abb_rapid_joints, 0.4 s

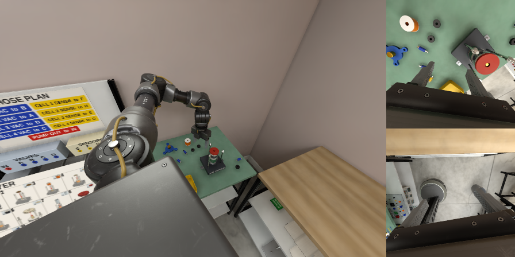R joints -21 130 23 112 -72 33 133, 421 -472 1320, 0 0 -100, 0 -100 0, 110. L joints 90 67 -112 99 -69 -3 140, 444 504 1032, 0 0 -100, 32 -95 0, 74. Torso joints 928. Head 56 41. Camera 97 70 1633, 42 63 -65, 83 -56 0
T_ROB_R: MoveAbsJ [-20.9,129.9,23.1,111.9,-71.6,32.6,132.8], vmax, fine, tool0;
T_ROB_R: g_MoveTo 110.0;
T_ROB_L: MoveAbsJ [90.4,66.8,-111.7,98.6,-68.8,-3.3,140.0], vmax, fine, tool0;
T_ROB_L: g_MoveTo 73.7;
Set_torso [928.0];
Set_head [56.1,40.8];

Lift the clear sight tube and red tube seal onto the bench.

T_ROB_R: MoveAbsJ [-20.8,129.9,23.2,112.0,-71.6,32.6,133.0], vmax, fine, tool0;
T_ROB_L: MoveAbsJ [89.5,55.6,-108.2,96.7,-71.3,-2.2,148.9], vmax, fine, tool0;
